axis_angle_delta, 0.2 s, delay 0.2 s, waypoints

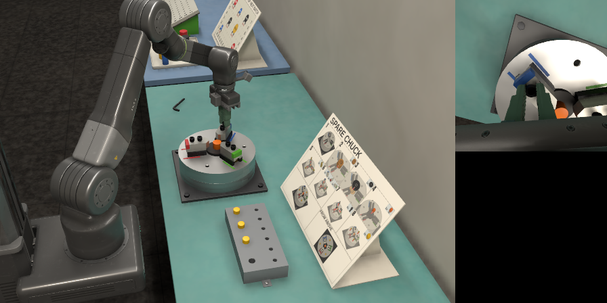R 491 416 153, 0 0 -100, 39 -92 0, 15. Base. Camera 195 -969 1051, 17 79 -59, 98 -22 0

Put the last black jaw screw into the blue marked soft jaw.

position: 0.0 -0.1 0.0; rotation: -0.84 -0.09 0.53 0.1; gripper: 2.2
base: 0.0 -0.1 0.0
